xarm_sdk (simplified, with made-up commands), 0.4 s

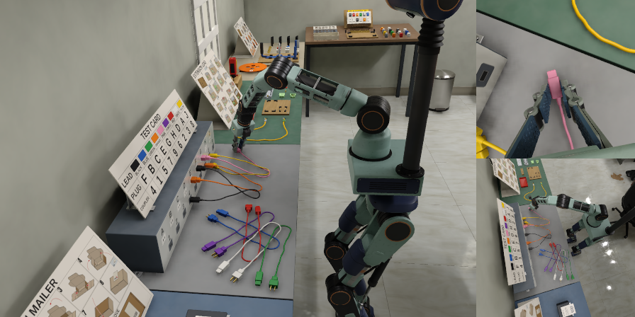R 590 -403 27, 26 -33 -91, -78 -62 0, 20. Base. Camera 260 1380 968, 16 -86 -48, -99 -15 -7
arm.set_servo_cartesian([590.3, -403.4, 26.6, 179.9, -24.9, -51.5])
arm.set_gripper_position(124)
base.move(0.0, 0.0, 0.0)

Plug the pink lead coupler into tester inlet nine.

arm.set_servo_cartesian([590.0, -395.2, 49.7, 179.8, -24.9, -48.5])
arm.set_gripper_position(0)
base.move(0.3, 0.0, 0.0)
